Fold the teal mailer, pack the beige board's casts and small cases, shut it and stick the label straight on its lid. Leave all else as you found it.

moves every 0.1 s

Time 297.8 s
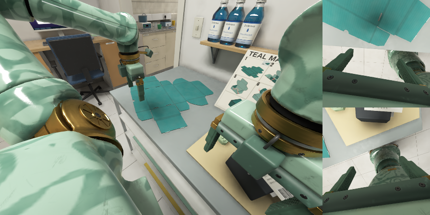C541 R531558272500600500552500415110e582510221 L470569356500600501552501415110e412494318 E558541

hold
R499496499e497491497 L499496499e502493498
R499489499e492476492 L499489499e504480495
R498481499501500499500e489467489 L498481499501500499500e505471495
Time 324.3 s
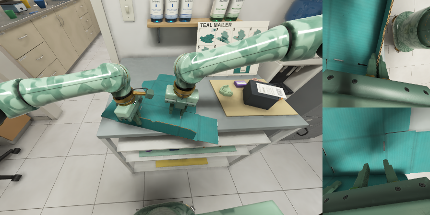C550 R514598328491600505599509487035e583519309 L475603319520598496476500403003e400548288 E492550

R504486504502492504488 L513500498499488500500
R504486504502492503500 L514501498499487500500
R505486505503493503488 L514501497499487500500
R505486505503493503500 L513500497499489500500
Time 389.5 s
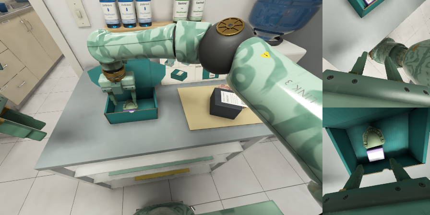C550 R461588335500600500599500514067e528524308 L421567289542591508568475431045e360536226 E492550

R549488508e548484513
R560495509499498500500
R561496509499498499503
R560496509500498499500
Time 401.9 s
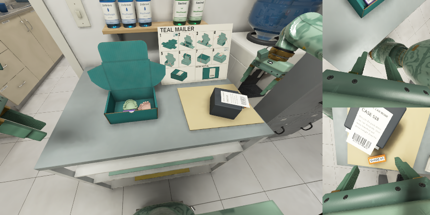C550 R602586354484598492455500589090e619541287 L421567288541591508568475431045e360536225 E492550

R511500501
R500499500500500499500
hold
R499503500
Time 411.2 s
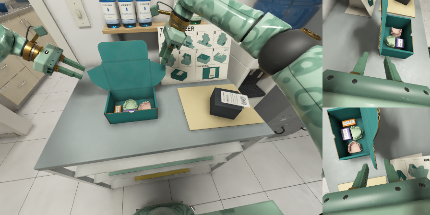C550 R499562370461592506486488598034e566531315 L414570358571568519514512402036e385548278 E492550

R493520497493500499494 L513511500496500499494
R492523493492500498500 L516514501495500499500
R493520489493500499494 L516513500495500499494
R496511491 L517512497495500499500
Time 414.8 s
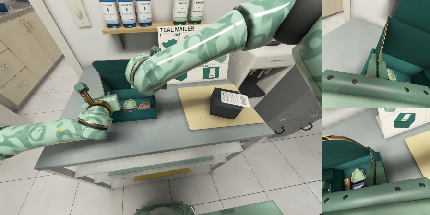C550 R488579347494567574600505503003e556512311 L440585343477530593596494526003e384566271 E492550

R505514488522492500500 L497513492521507508500e490508484
R503509492513495500500 L498508495512505505500
hold
hold
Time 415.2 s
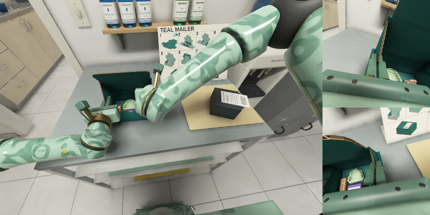C550 R489582344490554583599503510003e553514312 L439588341482514597598497518003e381568266 E492550

hold
R501499498500499500516
R501496496500499500518
R503484487e501484494 Le500500500
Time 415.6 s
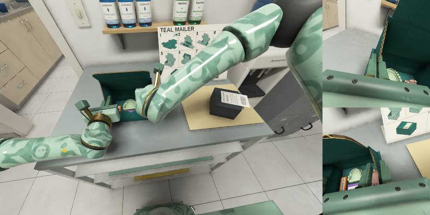C550 R489580343490555583599502511021e554513312 L439588341482514597598497519003e381568266 E492550

R505473480
R511477483
R517485493500499499507
R521485503498490494500
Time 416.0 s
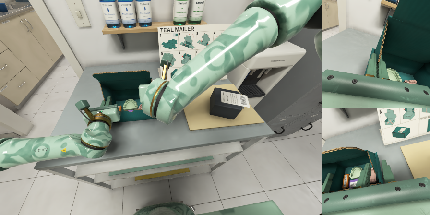C550 R495571337488555583599501514028e559505308 L439588341482514597598497519003e382568266 E492550

R523482509495480489505
R520481512494475487500
R513482512495474487506
R502483514495474486500
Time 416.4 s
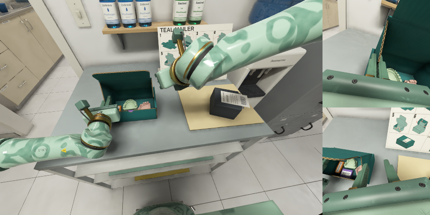C550 R502564343471566570586485549039e584506303 L439588341482514597598497519003e381568266 E492550

R493484515495474486505
R488485515495473487500
R486486515495473487506
R485486515495474486500
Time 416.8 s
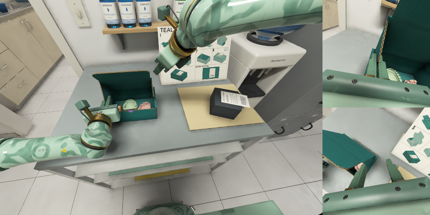C550 R496557350461577550555476580050e587505302 L439588341482514597598497519003e381568266 E492550

R484486514495474486505
R481487513495474486500
R475488509495474487504
R462490500496476488500
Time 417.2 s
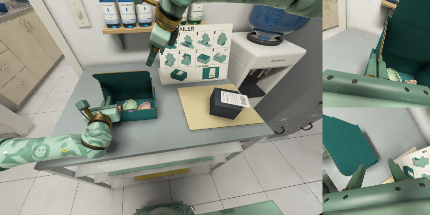C550 R486551355463589528515476596059e574506307 L439588341482514597598497519003e381568266 E492550

R452493493496479490504
R447495490497482491500
R451496490498485492500
R470498493499491495500
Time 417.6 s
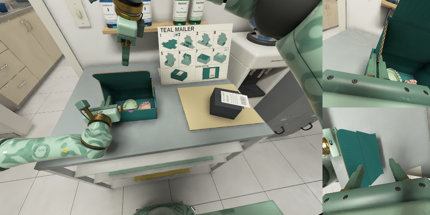C550 R465550350470594514486481597063e546508309 L440588341482514597598497519003e382568266 E492550

hold
hold
hold
hold
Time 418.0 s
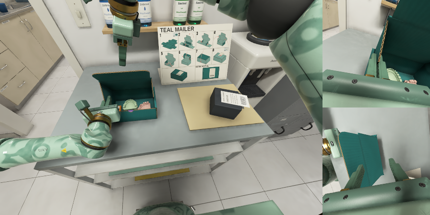C550 R464549351470594514486481597063e543509308 L439588341482514597598497519003e382568266 E492550

R501507489500502500500e509495499 L500499500500500500490
R502516479499503500500e513494500
R503519478496503500500
R503519481493501499500 L500500499
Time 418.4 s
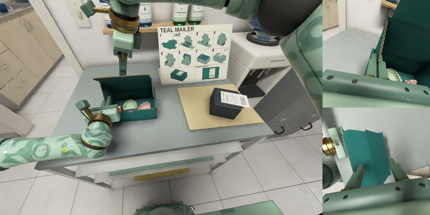C550 R465556343471595512489485598062e547508309 L439589341482514597598497519002e382568266 E492550

R502522484491500499500
R501524487491500499500 L500499500
R501525492491499499500
R501525496492499499503
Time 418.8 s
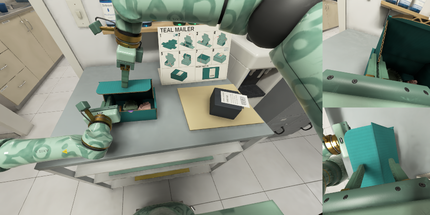C550 R465566339472596499489498599062e547513311 L440589341482513597598497518002e382569266 E492550

R500526501494500499503
R499525505496500499490
R499520508503499500500
R499516510510499500500 L500498500501500500516
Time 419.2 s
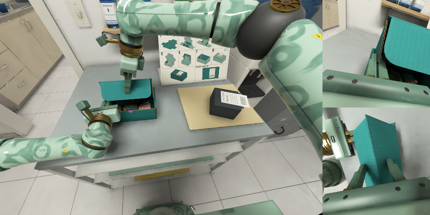C550 R465574342472596499489498599054e546520313 L439589341482514597598497519002e382569266 E492550

R499513508508500500497 L500498499
L500496494500500500519
Re500497499 L501494477
R501502501501500500500 L501490463
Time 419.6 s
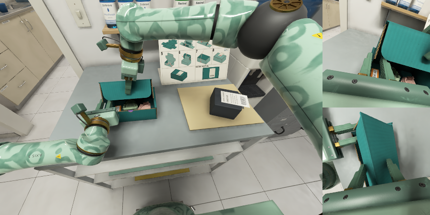C550 R465576343472596503489493599052e546519313 L440586334482515597598497518021e381569264 E492550

R501505498506500501500 L492491468
R502509496512500502497 L481495481e483490481
R502511495515500502508 L473497498e480479482
R502512494514500502500 L470495512499501500497e480472482
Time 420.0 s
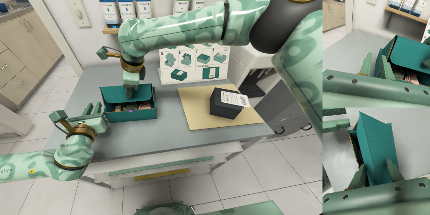C550 R465580341469593520490476596051e550516312 L431584329482515597598497518021e373566256 E492550

R502512494513499502500 L473495521488506497500
R502512494512499502500 L478494524477511495495
R502512494509500501500 L484492520474515498500
R501511494506500501500 L489491516475519501500
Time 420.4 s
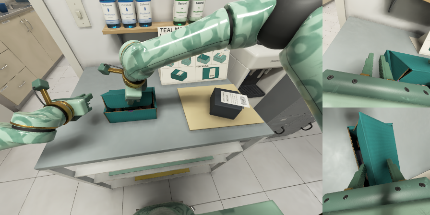C550 R465585338466587535490460591052e552514312 L421581338499545589600497502015e365548247 E492550

R501510494 L492492511477522504500
R502508494499500500505 L494492508480523506496
R502505494494500498500 L495493506482524507500
R501502495489501497506 L497494505484526508500
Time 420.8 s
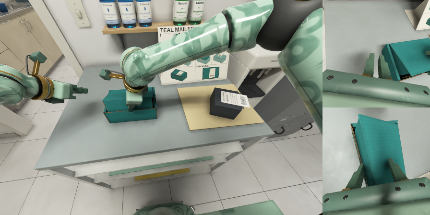C550 R466588335467589531489464593063e552515312 L418578342522570568595502468011e364537246 E492550

R501502495486501497500 L499496505488528509500
R501502494486500497507 L501498505491530508497
R501506492489500498500 L502500505493530507500
R500510492493500499500 L503501505495531507500
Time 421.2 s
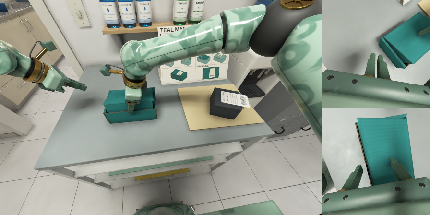C550 R466589333470594515489481598071e551518313 L418577344538582544570505429007e367534253 E492550

R500512493 L503502505497531507500
R500512495 L503501505499531506500
R500512496 L503502505499531506500e516499525
R501510497 L502503505499531506493e519498527
